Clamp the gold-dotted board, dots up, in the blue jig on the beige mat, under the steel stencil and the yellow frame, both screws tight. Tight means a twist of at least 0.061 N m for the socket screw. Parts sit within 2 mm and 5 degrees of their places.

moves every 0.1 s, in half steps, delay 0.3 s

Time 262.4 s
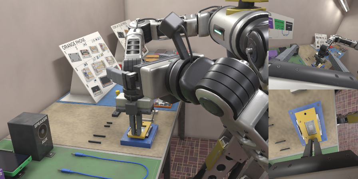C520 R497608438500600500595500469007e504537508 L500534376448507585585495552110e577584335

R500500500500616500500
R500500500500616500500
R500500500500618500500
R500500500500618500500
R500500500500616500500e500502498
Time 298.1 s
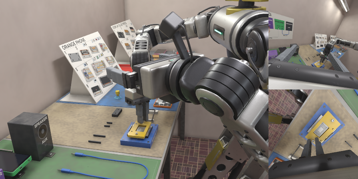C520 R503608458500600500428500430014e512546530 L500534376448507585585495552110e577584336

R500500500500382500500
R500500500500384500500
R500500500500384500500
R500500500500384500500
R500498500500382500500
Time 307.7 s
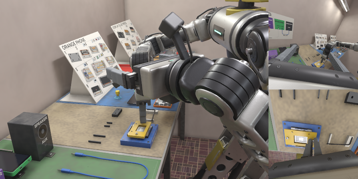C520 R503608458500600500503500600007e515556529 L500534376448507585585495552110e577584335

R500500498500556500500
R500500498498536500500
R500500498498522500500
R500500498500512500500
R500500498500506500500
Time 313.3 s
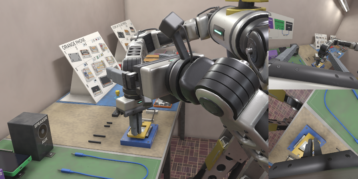C520 R497608438500600500416500446007e507549509 L500534376448507585585495552110e576584335

R498500500500610502500
R498500500500608502500
R498500500500608500500
R498500500500610500500e510528498
R496500500500612500500
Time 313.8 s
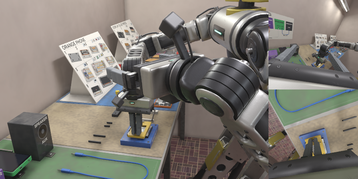C520 R497608438500600500411500545007e508553509 L500534376448507585585495552110e577584335

R496500500500610500500
R498500502500610500500
R500500502500610500500
R500500500500598500500
R500500500500578500500e504508496
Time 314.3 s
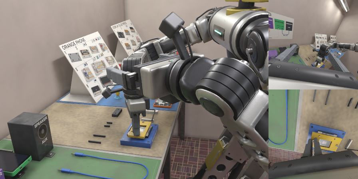C520 R497608438500600500483500598007e510560508 L500534376448507585585495552110e576584335

R500500500500556500500e498494502
R500500500500536500500
R498500500500522500500
R498500500500512500500
R498500500500506500500
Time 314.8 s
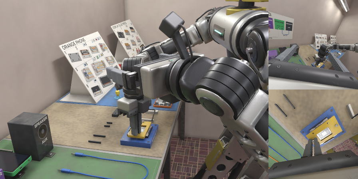C520 R497608438500600500567500574007e512563508 L500534376448507585585495552110e577584336

hold
hold
R498500500500542502500
R498500500500580502500
R498500500500568500500
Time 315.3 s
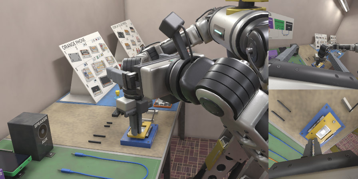C520 R497608438500600500576500566007e512564508 L500534376448507585585495552110e577584336

R498500502500542500500
R498500502500522500500
R498500502500510500500
hold
R498500502500502502500
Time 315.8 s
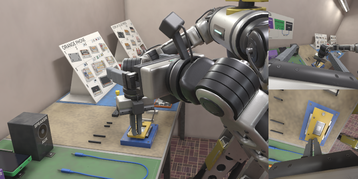C520 R497608438500600500597500524006e514567507 L500534376448507585585495552110e577584336

hold
hold
R498500502502498500511
hold
R498500502500500500500
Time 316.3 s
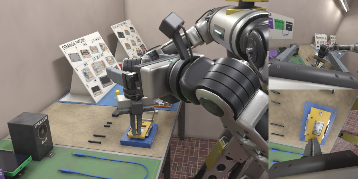C520 R497608438500600499598500519006e514567507 L500534376448507585585495552110e577584336

hold
R500498500500496500500
R500482500506476502500
R500464502512452504518e472448490
R498454504518424510500e458406496
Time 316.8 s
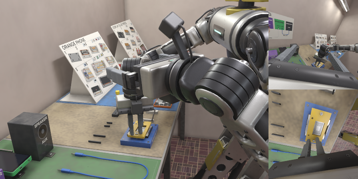C520 R497608438500600500598500519017e514567507 L500534376448507585585495552110e577584336

R494452508520402514536e462396500
R492452510520394518500e476414504
R492454510516392522540
R490454512510392526536
R492456512506394528509
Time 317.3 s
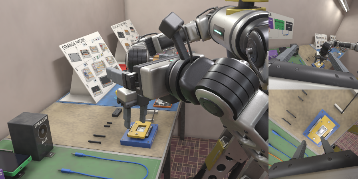C520 R496599439490599509574501568065e507550506 L500534376448507585585495552110e577584336

R494458514500398528500
R496462514496404524500
R498472512496428518500
R500482510496456512500
R500492504498480504500
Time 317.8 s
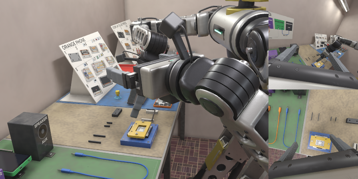C520 R494588442463593496491501600110e506536518 L500534376448507585585495552110e577584336

hold
hold
R502516488504476494484
R506530476512446486460e496500492
R510538474520424482468e490492478
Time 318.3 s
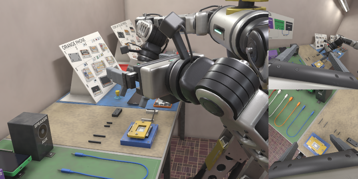C520 R494582444460588474446500584110e511534530 L500534376448507585585495552110e577584336

R512538478526408482469
R512540484530400486500
R508542490534396492477
R506546494536394500500
R502546498532400506500
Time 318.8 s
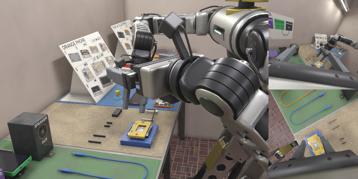C520 R496590439486595473411500545040e509534526 L500534376448507585585495552110e577584335

R500548502522432506500
R498548502510468504500
R500538502504488502500
R500524500
R500510498
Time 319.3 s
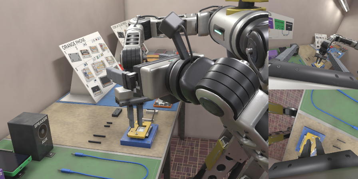C520 R497602438501600498408500460017e504535509 L500534376448507585585495552110e577584335

hold
hold
hold
R500500500500502500483
hold
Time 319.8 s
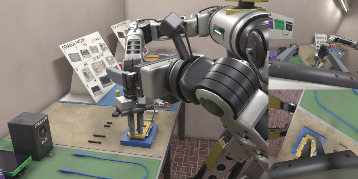C520 R497608438500600500411500455017e504538508 L500534376448507585585495552110e577584335

hold
hold
R498500500498504500500
R498500500500540500500
R498500500500584500500
R498500500500604500500
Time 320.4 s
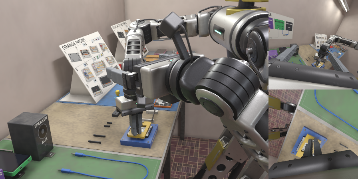C520 R497608438500600500410500456007e505538508 L500534376448507585585495552110e577584335

R498500500500608500500
R498500500500610500500
R498500500500610500500
R498500500500608500500
R498500500502608500500
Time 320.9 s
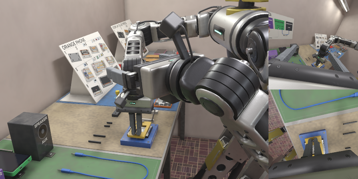C520 R497608438500600500406501535007e505540508 L500534376448507585585495552110e577584335

R498500502502610500500
R500500502500608500500e502506504
R500500502500590500500
R500500500500568500500
R500500500500546500500
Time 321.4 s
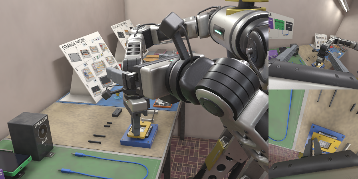C520 R497608438500600500482500598007e505543509 L500534376448507585585495552110e577584335

R500500500500528500500
R500500500500516500500
R500500500500510500500
hold
R500500500500502500500
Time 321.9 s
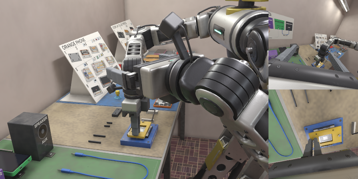C520 R497608438500600500531500595006e506544509 L500534376448507585585495552110e577584336

hold
hold
R500500500500528498500
R500500500500552498500
R500500500500542500500
R500500500500522502500
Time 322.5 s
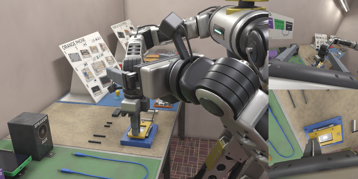C520 R497608438500600500534500594006e506544509 L500534376448507585585495552110e577584336

R500500500500510500500
hold
hold
R500500500500500500511
hold
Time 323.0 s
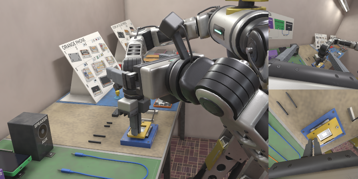C520 R497608438500600500560500580007e506545509 L500534376448507585585495552110e577584336

hold
hold
R500488500502494502500
R498468500504480508500
R496450502506456516533
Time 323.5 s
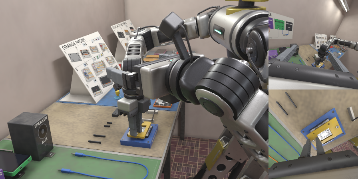C520 R497608438500600500560500580018e506545509 L500534376448507585585495552110e577584336

R492444506510428528500
R490442510510412536540
R490442512506408540540e502440538
R490444516498410538540e511450562
R492450518492414534520e523464584 Le500500500
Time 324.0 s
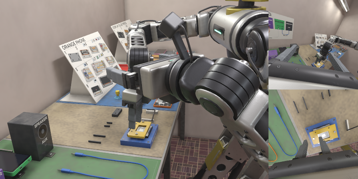C520 R496599439487599503531501595051e505538509 L500534376448507585585495552110e577584336

R496460518492434526500
R500472516494462516500
R500480510496482506500
R500494506
R498500502500500500500
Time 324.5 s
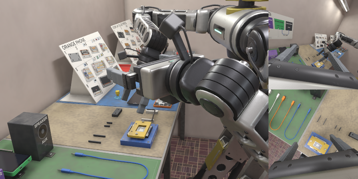C520 R494585443460589479453500588110e509526526 L500534377448507585585495552110e577584336

hold
hold
hold
hold
hold
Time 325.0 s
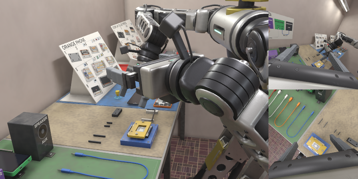C520 R494582444460588474446500584110e511525530 L500534376448507585585495552110e577584336

hold
hold
hold
hold
hold
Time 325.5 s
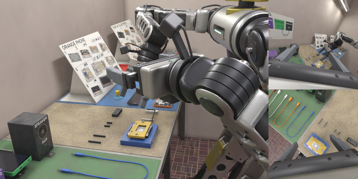C520 R494582444460588474446500584110e511525530 L500534376448507585585495552110e577584336

done
